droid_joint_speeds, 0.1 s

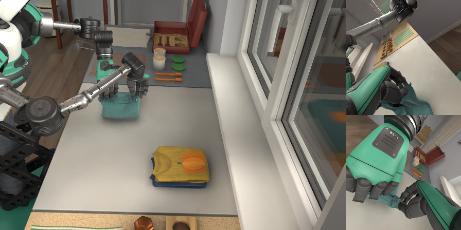R joints 87 34 -64 84 99 -77 -41, 562 -56 138, 0 0 -100, 7 100 0, 1, tips 16 41 123, 21 57 126, 4 57 125, -12 51 122, -27 53 109. L joints 86 30 -68 109 84 -70 -5, 444 -60 139, 1 -1 -100, -17 98 -1, 0, tips 16 -42 122, 21 -58 125, 4 -57 125, -13 -53 122, -28 -55 109. Torso joints 176. Base. Camera 649 -1189 870, 5 81 -58, 100 -2 6

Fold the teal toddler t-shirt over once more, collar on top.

[0.17, -0.25, -0.10, 0.00, -0.16, 0.00, 0.27, 1.00, 0.000, 0.000, 0.000, 0.000, 0.000, 0.000, 0.000, 0.000, 0.000, 0.000, 0.000, 0.000, 0.000, 0.000, 0.000, 0.00, 0.46, 0.14, 0.30, 0.24, 0.07, -0.17, 1.00, 0.000, 0.000, 0.000, 0.000, 0.000, 0.000, 0.000, 0.000, 0.000, 0.000, 0.000, 0.000, 0.000, 0.000, 0.000, -0.008, 0.000, 0.000, 0.00]
